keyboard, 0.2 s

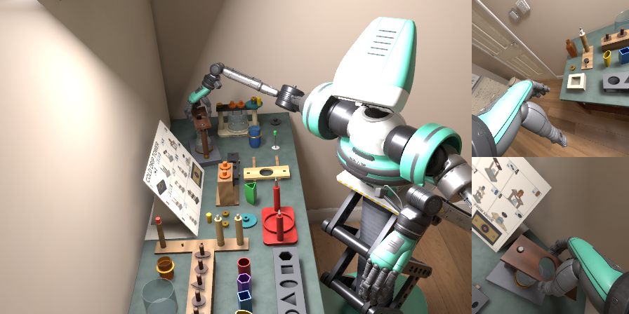R -233 1030 1928, 3 100 -1, -98 3 -20, 61, tips 15 8 124, 23 84 125, 6 84 125, -10 43 56, -22 42 51. L 272 917 837, 0 100 0, 79 0 61, 96, tips 15 12 123, 21 -106 124, 4 -106 125, -12 -107 122, -28 -104 102. Base. Camera 1226, -4 54 84, 100 8 0

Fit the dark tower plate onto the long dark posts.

R> a1 f5 x15
